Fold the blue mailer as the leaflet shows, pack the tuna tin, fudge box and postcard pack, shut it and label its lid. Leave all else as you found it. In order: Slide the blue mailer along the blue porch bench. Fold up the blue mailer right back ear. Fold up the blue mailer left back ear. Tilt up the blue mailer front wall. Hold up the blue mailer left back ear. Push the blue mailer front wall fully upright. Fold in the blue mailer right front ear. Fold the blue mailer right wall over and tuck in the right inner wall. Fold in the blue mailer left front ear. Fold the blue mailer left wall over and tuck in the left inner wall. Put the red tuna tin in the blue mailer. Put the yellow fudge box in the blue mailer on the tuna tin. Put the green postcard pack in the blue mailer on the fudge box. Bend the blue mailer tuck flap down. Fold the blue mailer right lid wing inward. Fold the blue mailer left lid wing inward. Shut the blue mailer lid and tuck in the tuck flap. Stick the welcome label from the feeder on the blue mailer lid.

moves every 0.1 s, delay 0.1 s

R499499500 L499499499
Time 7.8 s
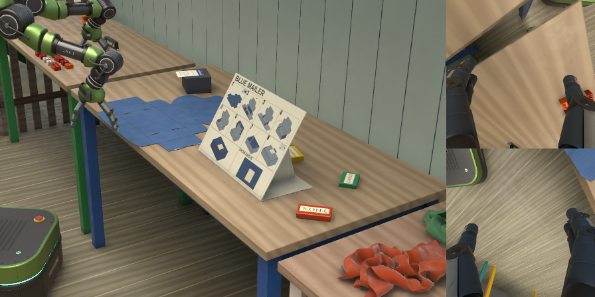C525 R392726782500600500600500493126t500425646i512574647m488574647e330639795 L357727981500600500400500507126t500575645i512426647m488426647e305653931

R499500502500497499500 L501498493500503499500
R501501505500492497500 L505497483501509499500
R502503512500483493500 L511495466502518497500
R504505519500475490500 L517493448503527496500
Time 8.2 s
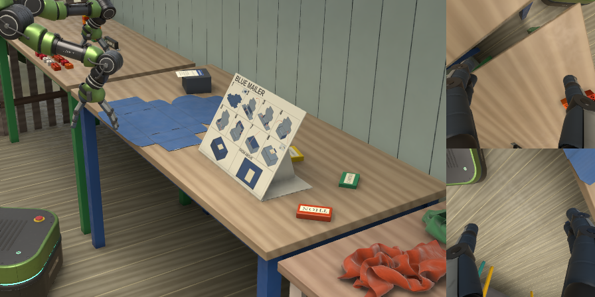C525 R393727784503600500600497501126t500425646i512574647m488574647e328641796 L359726977501600501401501515126t500575645i512426647m488426647e303654928

R503505524499467488500 L522491434504535495500
R501503527499462487500 L524490426504539494500
R498499528498459488500 L525489424504540494500
R495496528497459489500 L525489423503540494500
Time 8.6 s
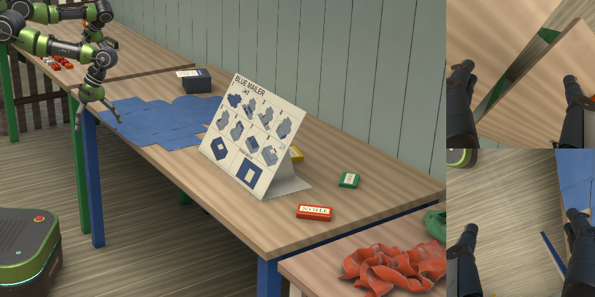C525 R394728792516599503591485539126t500425646i512574647m488574647e318647802 L366723955508600504415505553126t500575645i512426647m488426647e294657919

R492492527495458491500 L525489424503540494500
R488490526493458492500 L526490424503541494500
R485486524492458494500 L526490424503541494500
R482483522491459495500 L526490424504541494500
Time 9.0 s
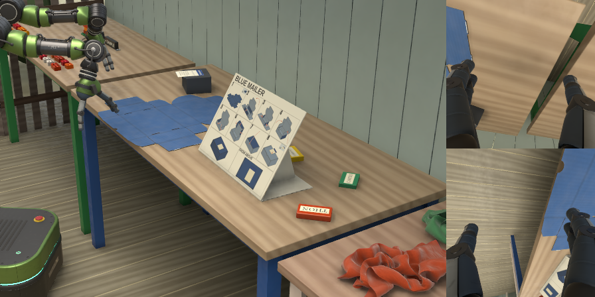C525 R391725801523597506561481577126t500425646i512574647m488574647e304653807 L375720930515599503448506585126t500575645i512426647m488426647e289657915

R480480519489459496500 L525489424503540494500
R478478516488460497500 L525489425503540494500
R479478512488465498500 L522491434502535494500
R482481508490473498500 L517493448502527495500
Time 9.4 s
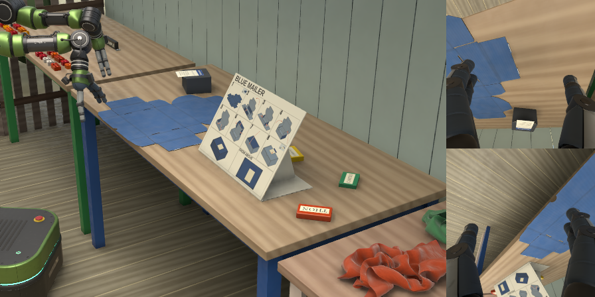C525 R385719806524597504520491597126t500425646i512574647m488574647e290656807 L383716906522598499490504599126t500575645i512426647m488426647e290657913

R487487505493482499500 L511496467501517497500
R493493503496490499500 L506497483
L502498494500504499500
hold
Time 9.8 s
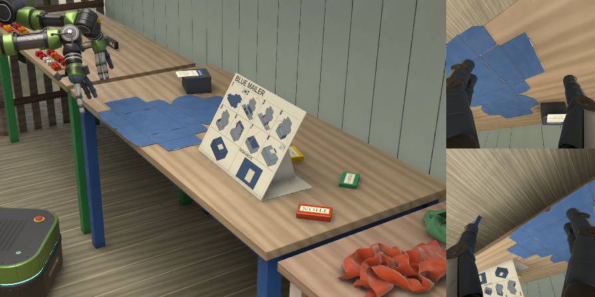C525 R382715808524597502504497600126t500425646i512574647m488574647e284657807 L386715897524597496505502600126t500575645i512426647m488426647e291657912

R499499500
hold
L499500500
hold
R498499500
hold
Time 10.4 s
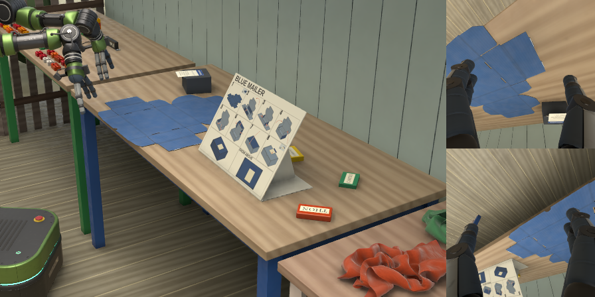C525 R382715808524597502504497600126t500425646i512574647m488574647e284657807 L386716897524597496506502600126t500575645i512426647m488426647e291657912

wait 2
B500499501
B503495505
L499499500 B507487512
B512478521
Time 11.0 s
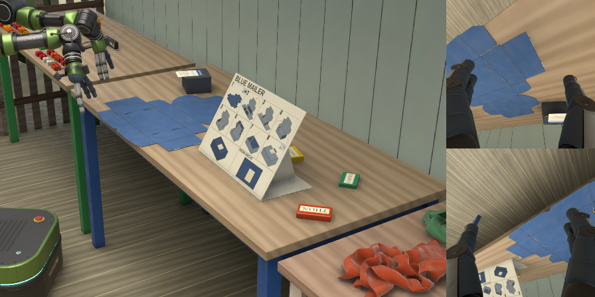C525 R382715808525597502503497600126t500425646i512574647m488574647e286657805 L386715898524597496505503600126t500575645i512426647m488426647e291657910

B516469529
B521461537
B525454543
B528448549
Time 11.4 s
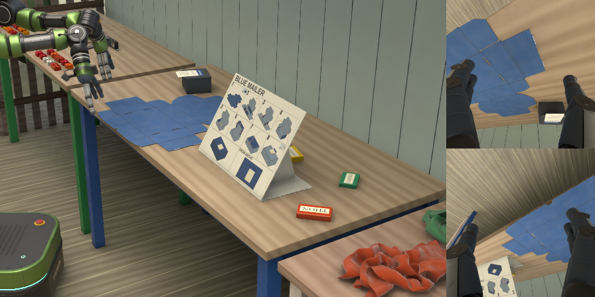C525 R395715805524597504493497600126t500425646i512574647m488574647e299657792 L390715894525597499494502600126t500575645i512426647m488426647e294657898

B531444554
B533441558
B535439560
B535437561
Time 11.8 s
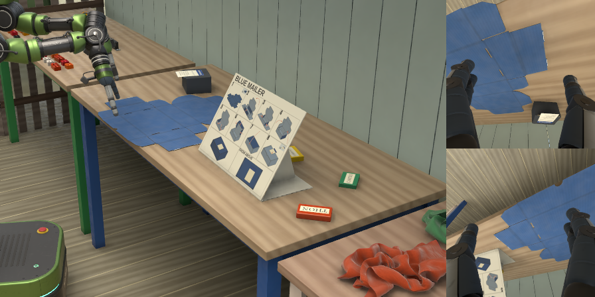C525 R415715803523597508477497597126t500425646i512574647m488574647e322657775 L395715890524597503478502598126t500575645i512426647m488426647e300657878

B536437561
B534439559
B533442556
B530446552
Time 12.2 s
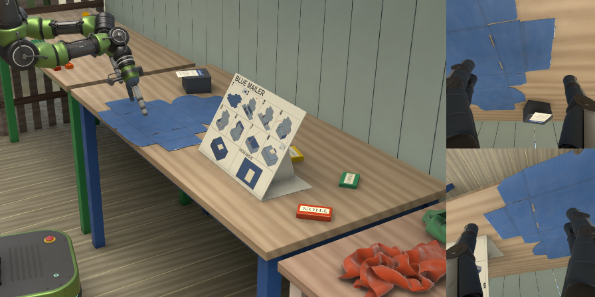C525 R434715804521597512462497593126t500425646i512574647m488574647e349657761 L401715887524597507464502593126t500575645i512426647m488426647e310657859

B527451547
B523458541
B519465534
B514472527
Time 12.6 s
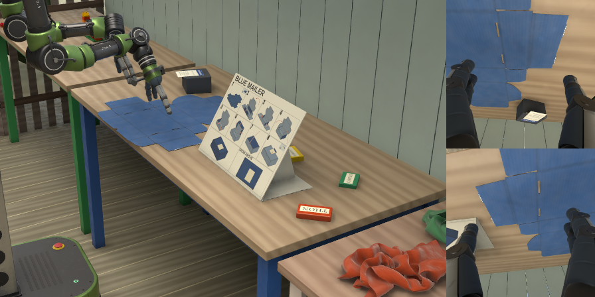C525 R452715807519597515450497586126t500425646i512574647m488574647e370657754 L407715885522597510451502587126t500575645i512426647m488426647e318657846

B510481518
B505490509
hold
hold
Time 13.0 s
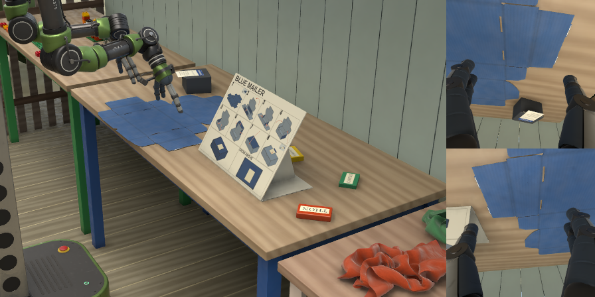C525 R456715809519597515447497585126t500425646i512574647m488574647e376657753 L409715885522597511448502585126t500575645i512426647m488426647e321657843

hold
hold
hold
hold
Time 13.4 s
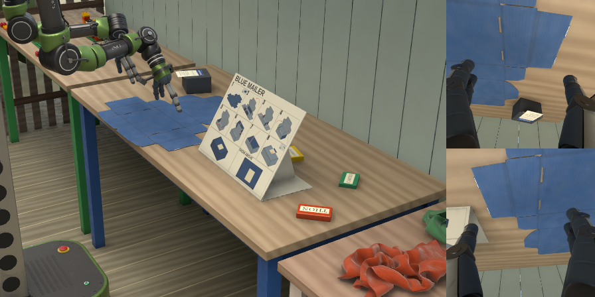C525 R455715809519597515447497585126t500425646i512574647m488574647e376657753 L408715886522597511448503585126t500575645i512426647m488426647e321657843

hold
hold
hold
hold
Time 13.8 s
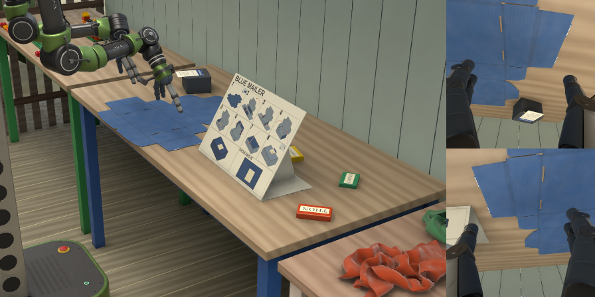C525 R455715809519597515447497585126t500425646i512574647m488574647e376657753 L408715885522597511448502585126t500575645i512426647m488426647e321657843

hold
hold
hold
R499502499 L499502499
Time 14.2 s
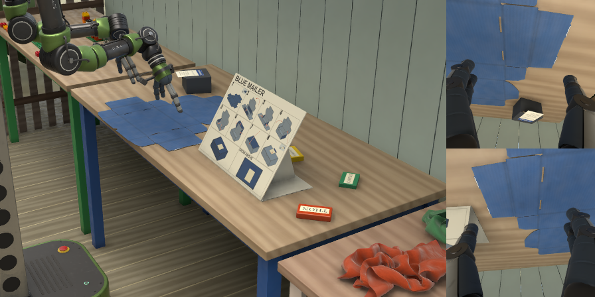C525 R455715809519597515447497585126t500425646i512574647m488574647e376657753 L408715885522597511448502585126t500575645i512426647m488426647e321657843

R499508499e500509500 L499509499e501509500
R499516499e500517500 L499516499e501517500
R499519500e501522501 L499519500e501522500
R499515500e501517501 L499514500e501517500
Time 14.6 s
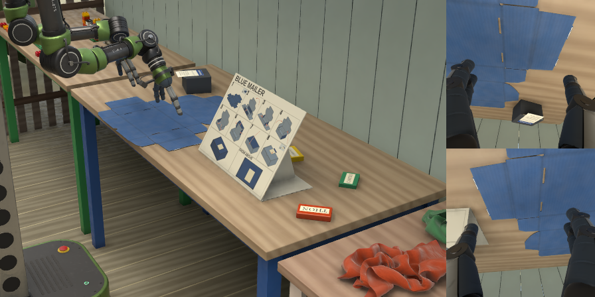C525 R455720809519597515447497585126t500425646i512574647m488574647e376661753 L408720885522597511448502585126t500575645i512426647m488426647e321661843

hold
hold
hold
L499500499
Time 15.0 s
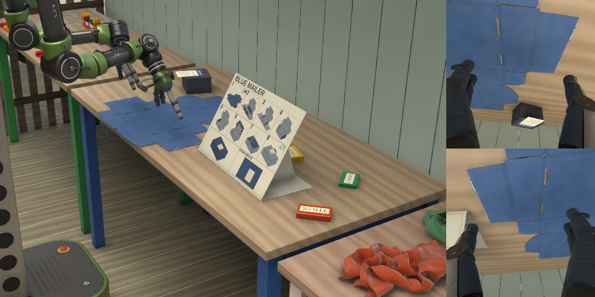C525 R455722809519597515447497585126t500425646i512574647m488574647e376663753 L408722885522597511448502585126t500575645i512426647m488426647e321663843

hold
hold
R502509503499500501500 L503510501499500501500
R505521507498500503500 L507522502498500503500
R510541514496499505500 L513542505497499506500
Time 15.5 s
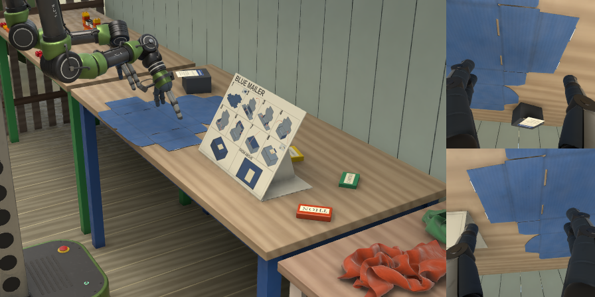C525 R455723809519597515447497585126t500425646i512574647m488574647e377663754 L409723885522597510448503585126t500575645i512426647m488426647e323663844

R514555519495499507500 L518555506496499508500
R513554518495499507500 L517553506496499508500
R509543513496500505500 L512542504
R504529507498500503500 L506528502498499503500
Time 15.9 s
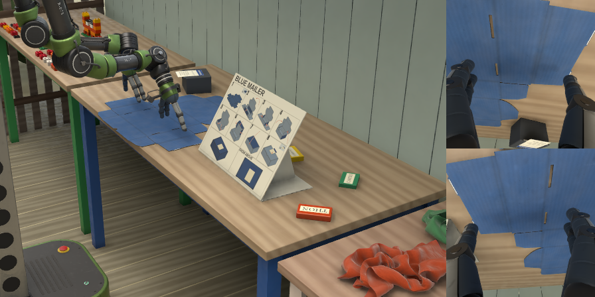C525 R460739815511599510446498584126t500425646i512574647m488574647e387660765 L414739887513599506447502585126t500575645i512426647m488426647e337660847

R500521502 L501520499
R498516500 L499515499
R498513499 L497514498
R496509497 L495509497
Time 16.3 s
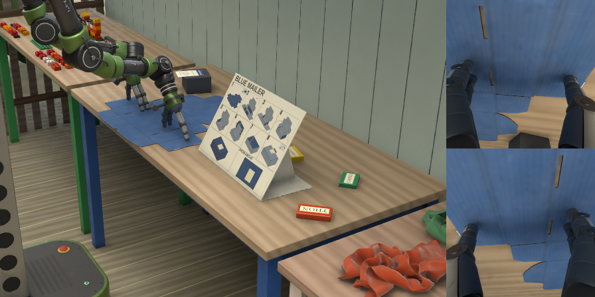C525 R460747816510599508446498584126t500425645i512574647m488574647e390659768 L415747887512599505446502584126t500575645i512426646m488426647e340659848

R491506494 L491506494
R480505487 L480505488
R469505480 L469505482
R460505474 L459505476
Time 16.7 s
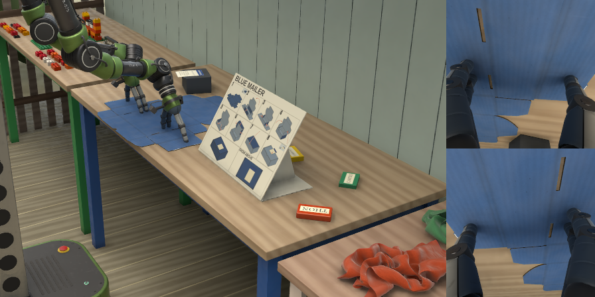C525 R458747815510599509446498584126t500424645i512575646m488574647e386660765 L413747886512599506447502584126t500576645i512425646m488426647e336661847

R455505471 L455505473t500498501i500502501
R456505472t500502501 L455505473
R459505474i500498501 L459505475499500501500
R468505479 L467505481i500503501
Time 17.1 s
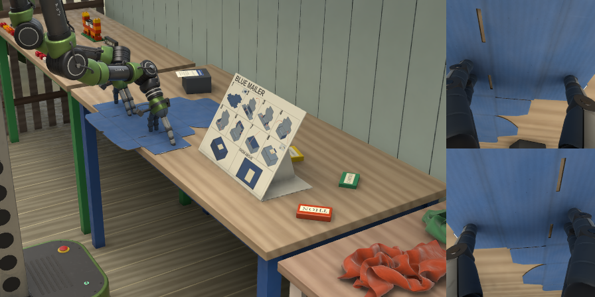C525 R445747807511599509446499584126t500424645i512575646m488574647e376663754 L400747878512599506447501585126t500576645i512424646m488426647e321663843

R476505484 L476505486
Rt500503501i500497501 L484505492t500497501
R491505494 Li500504502
hold
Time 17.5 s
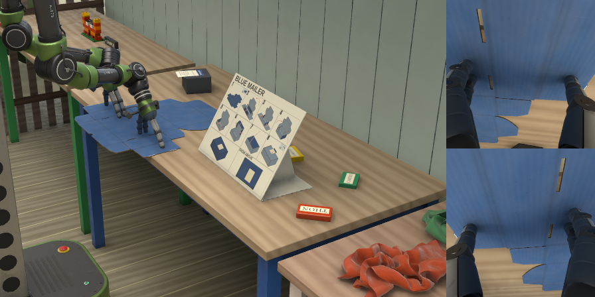C525 R438747803511599509446499584126t500424645i512575646m488574647e372664749 L393747874512599506447501585126t500576645i512424646m488426647e316664841

Ri500496502 Li500505502
Rt500504502 Li500505502
Ri500496502 Lt500497502
R496502496 L495502498i500506502
R496497496 L495497498
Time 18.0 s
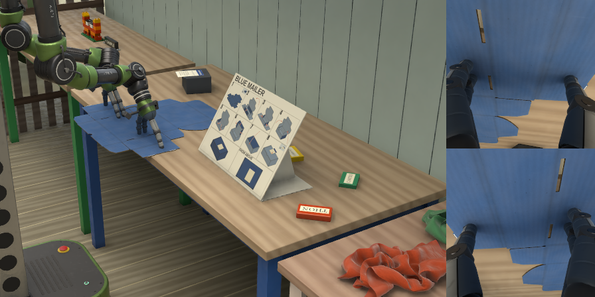C525 R438747803511599509446498584126t500424645i512575646m488574647e372664749 L393747874512599506447501585126t500576645i512424646m488426647e316664841

R496487497500501500500t500505502i500495502 L496488498501500499500
R497475497501501497500t500504502 L497475499502500497500t500496501i500505502
R498467498503501494500t500502501i500499500 L498467499504499495500t500498500i500501501
R498466498503501493500t500498499i500502499 L497466499505499494500t500501499i500497499
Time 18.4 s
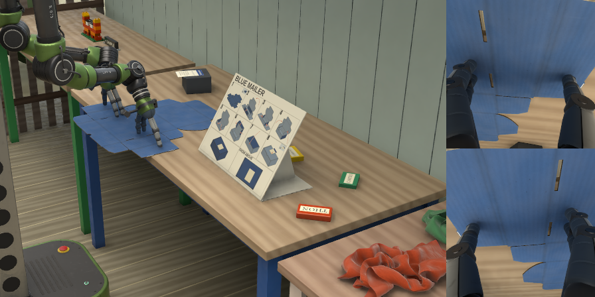C525 R437743802512599509446499584126t500428647i512571648m488574647e369664746 L392743874513599507447501585126t500572647i512430648m488426647e311664841

R498474498t500497499i500503499 L498474498t500503499
R499484499501500497500t500497499 L498485499
L500493500501500499500
hold
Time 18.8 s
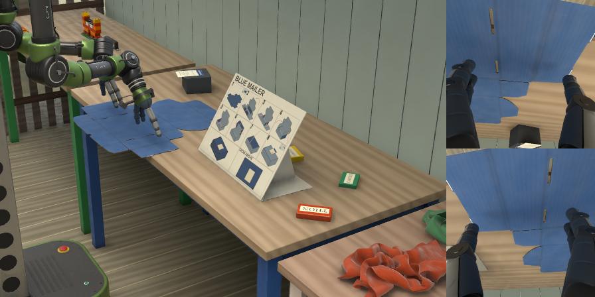C525 R437735801517598511447500585126t500425646i512574647m488574647e367664743 L392735873517598511446500584126t500575646i512427647m488426647e308664840

hold
hold
hold
hold
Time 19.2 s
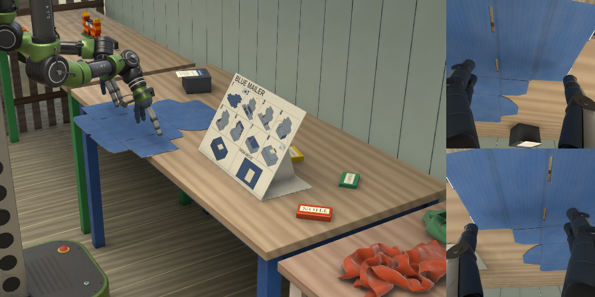C525 R437735802517598511446500584126t500425646i512574647m488574647e367664743 L392735874518598511446500584126t500575646i512427647m488426647e308664840

L498500499
R500500500 L498500499
hold
L499499499
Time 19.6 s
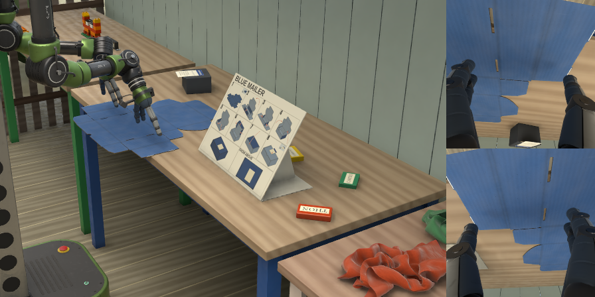C525 R437735802517598511446500584126t500425646i512574647m488574647e367664743 L392735873518598511446500584126t500575646i512427647m488426647e307664840

hold
hold
R502499499503500501500t500509500i500492500m500492500 L496502490500500501500t500492500i500508500m500509500
R506498499507500502500t500512500i500488500m500488500 L492505479499500502500t500488500i500512500m500512500
R510497498510500504500m500489499 L485509460498500503500t500489500i500511500m500511500
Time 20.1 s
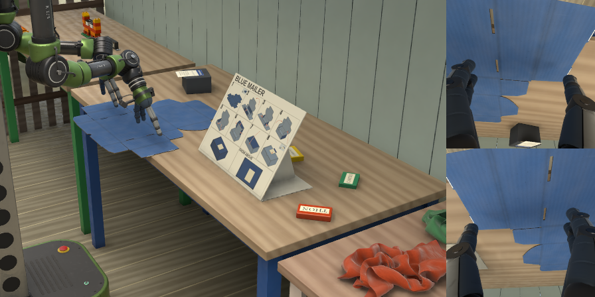C525 R438735802517598512447499585122t500430646i512569647m488569647e367664743 L391735872517598511446500584122t500571646i512431647m488431647e307663840

R513496498513500505500t500510499i500490499m500490499 L479512446497500505500t500490499i500510499m500510499
R516495497516500507500t500510499i500490499m500489499 L475514435496500506500t500498500i500501500m500502500
R520494497519500508500t500511499i500489499m500488500 L474515433496500506500t500489501i500508501m500509501
R523493497522500509500t500511500i500488500m500487500 L477515442496500505500t500498500i500501500m500501500
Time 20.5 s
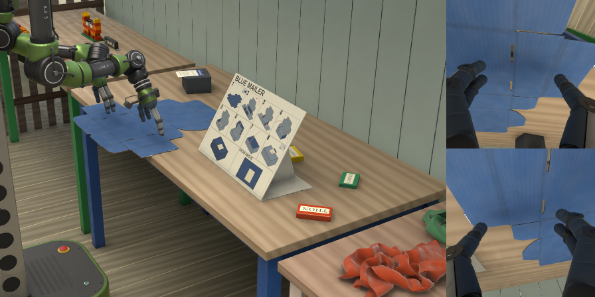C525 R442733801510596527447482583094t500443646i512555646m488555646e365663742 L385739855512599508446499584102t500560646i512441647m488441647e304663842

R525493498523500509500t500512500i500487500m500487500 L482515455497500504500t500490501i500509501m500509501
R525493498523500509500t500513500i500487500m500487500 L489516473497500503500t500501499i500500499m500500499
R525494498523500509500t500512500i500489500m500494500 L494517486t500494500i500504500m500504500
R525494498524500509500t500505500i500495500m500495500 L497518494t500504499i500497499m500497499
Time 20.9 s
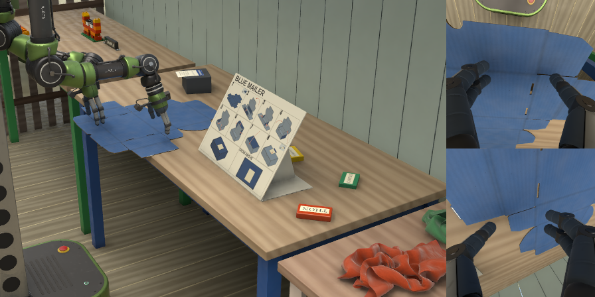C525 R450731801500586550450457575065t500458645i512541646m488540646e367664745 L379744841508600506446499584090t500554646i512447647m488447647e305663843

R524494497524500509500t500501500i500499500m500499500 L498518498t500503499
R524494497524500509500t500505500i500496500m500494500 L499517499
R524496498524500509500t500502500i500498500m500498500 L499516500
R524506502525500510500t500505500i500496500m500496500 L499511499
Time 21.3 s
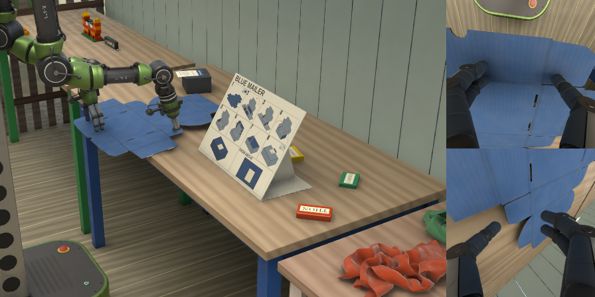C525 R458729801492569571456433560055t500463645i512536646m488536646e375663748 L379750840507600505446500584094t500556645i512445647m488445646e306663843

R521519507525500510500t500499500i500500501m500501500
R511529513519501507500t500499500i500501500
R498533518i500501500m500501500 L499501500
R487525523
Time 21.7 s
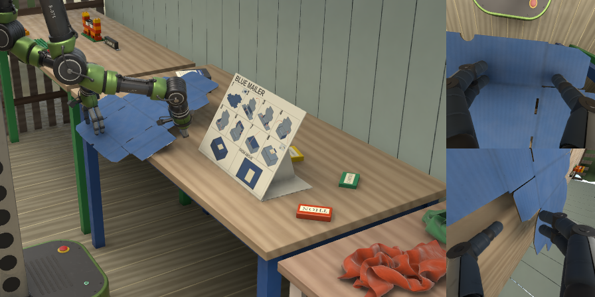C525 R464735804486548587464416540054t500464645i512535647m488535646e387662749 L379752840507600504446500584095t500556645i512444647m488445646e307663842

R482515526 Lm500498501
R482506525
R484502522 L499499500
R490500515500500500500 L500493500
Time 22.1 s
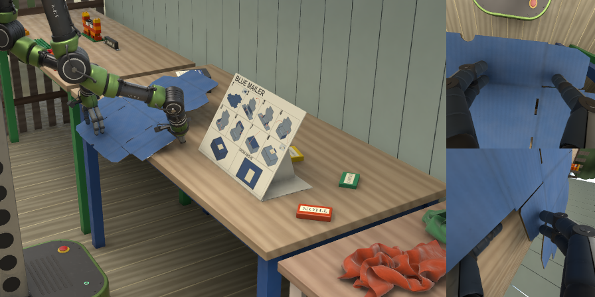C525 R459740812486547587464415540055t500464645i512535647m488535646e385662750 L379752840508600504447500585095t500556645i512444647m488444647e307663842

L502485501
L511475504501500499500
L523470507502500498500m500501499
L544474512502500497500
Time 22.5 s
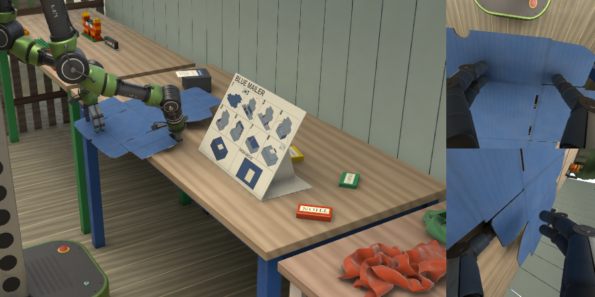C525 R457741815486547587465415539055t500463645i512535647m488535646e384662751 L381747841508600505447500585096t500556645i512444647m488443647e307663842

L561483516502500497500
L573495519
L573504518502500498500
L555511514
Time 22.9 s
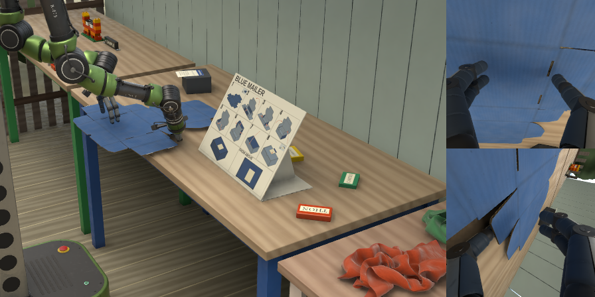C525 R457740815486547587465415539055t500463645i512535647m488535646e384662751 L400742846511599506447500585095t500556645i512444647m488444646e324663839

L532514508
L512516504
L502515501
L499511500
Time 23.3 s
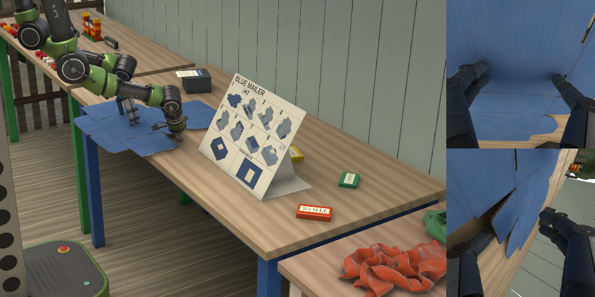C525 R457741815486546587465415539055t500463645i512535647m488535646e384662751 L412746849511599507447500585095t500556645i512444646m488444646e334661839

Li500500501
hold
Li500500502
Rt500501500
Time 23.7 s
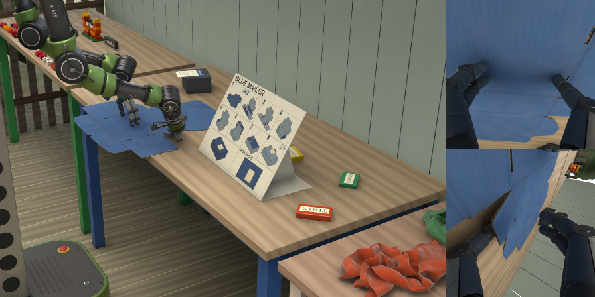C525 R457740815486546587464415539055t500463645i512535647m488535646e384662751 L412747848513599506447502585095t500557645i512445645m488444646e334661839

hold
Lt500499501
R500500501
R501500502 Li500499502
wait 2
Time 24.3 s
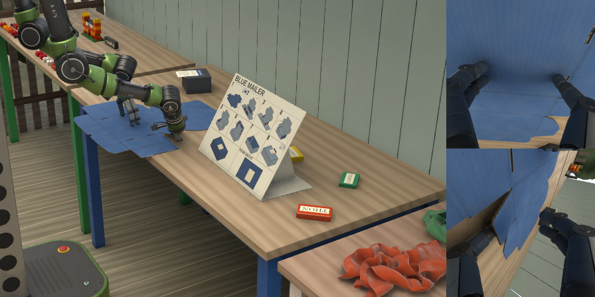C525 R457741815486547587465415539055t500463645i512535647m488535646e385662751 L412746848513599506447502585095t500557645i512445646m488444646e334661839

Li500499502
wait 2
R499489503 Li500498502
R496479507
R490469516 Lt500498501
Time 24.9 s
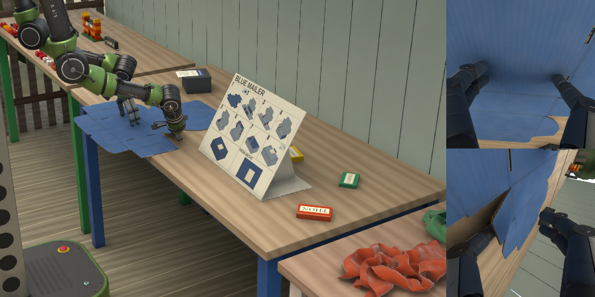C525 R457738816486546587465415540055t500463646i512535647m488535646e383663750 L412746848513599505447502585095t500557646i512445647m488444646e334661839

R483466527
R476473538t500502500
R472485544
R471504546 Lt500499500i500498501
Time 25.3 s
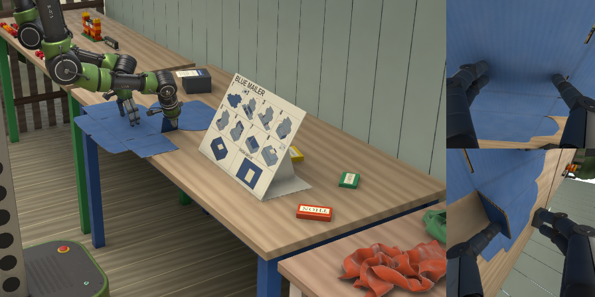C525 R451729826486547587464416540056t500463646i512535647m488535646e377663750 L412746848513599505447502585095t500557646i512445647m488444646e334661839

R473518543
R478527534
R485527524 Li500497501
R492520513 Lt500499500
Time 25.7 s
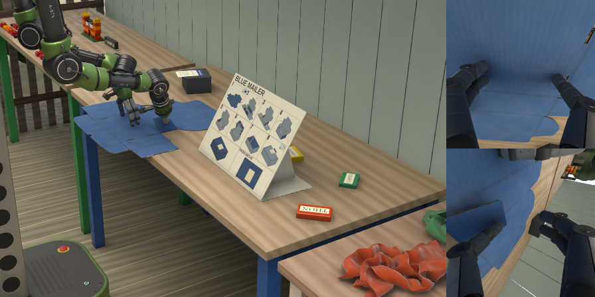C525 R443736838486547587464415540054t500464646i512535647m488535646e378663752 L412746849513599505447502585095t500556646i512445647m488444646e334661839

R497510505
R502495497 Li500497500
R507483488t500499500
R516473475
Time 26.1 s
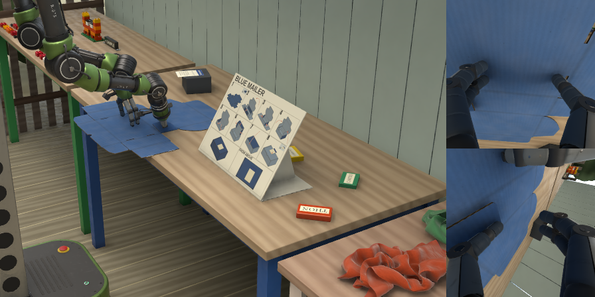C525 R443736838486546587464415539053t500465645i512535647m488535646e378663752 L412746849513599505447502585095t500556645i512444647m488444646e334661839

R522470462t500498500
R515475450
R502483444
R489490451
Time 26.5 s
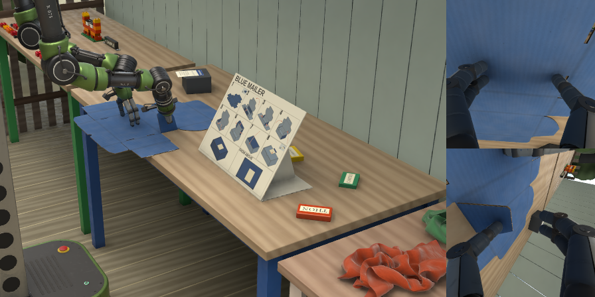C525 R448728824486547587464415540055t500464645i512535647m488535646e374664748 L412746849512599506447502585095t500556645i512444646m488444646e334661839

R482494464
R485496481
hold
hold
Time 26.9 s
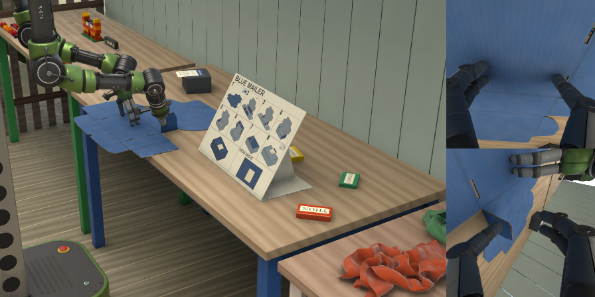C525 R443726815486546587464415539055t500463645i512535647m488535646e366664745 L412746849513599506447502585095t500557645i512444646m488444646e334661839

R500500500
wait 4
R501501500 Li500498501
Li500497501
Li500497502
hold
